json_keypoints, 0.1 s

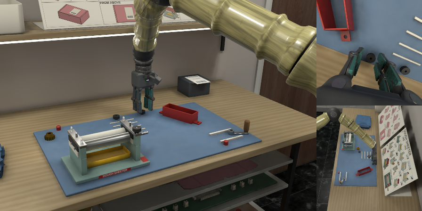R 319 -1050 42, 0 0 -100, 95 33 0, 40. Base. Camera 653 220 562, -28 -89 -37, -96 29 3
{"arm": {"points": [318.7, -1050.4, 161.6, 290.4, -1060.2, 41.6, 347.3, -1040.6, 41.6]}, "base": [0.0, 0.0, 0.000]}

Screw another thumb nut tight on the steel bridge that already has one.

{"arm": {"points": [319.3, -1049.3, 157.5, 292.6, -1058.2, 37.5, 345.8, -1039.8, 37.5]}, "base": [0.0, 0.1, 0.000]}
